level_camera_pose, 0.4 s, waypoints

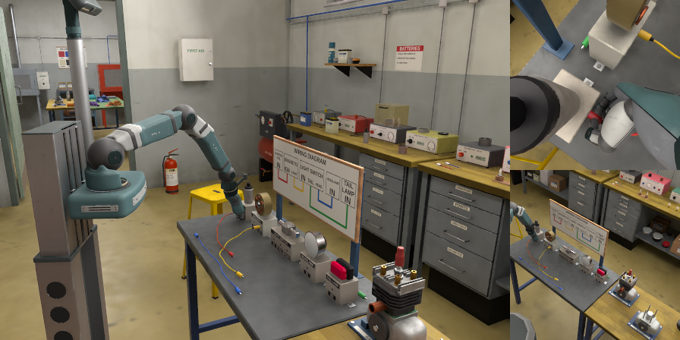R -80 714 1822, -3 68 73, 33 70 -63, 0, tips 17 36 105, 19 57 107, 6 45 63. Base. Camera 1521, 0 27 96, 100 0 0
R480679705497568573533570437000t500500500i500500500m500500500 B500500500

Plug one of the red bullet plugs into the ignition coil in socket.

R480678706496568573534570437000t500502499i500498499m500500499
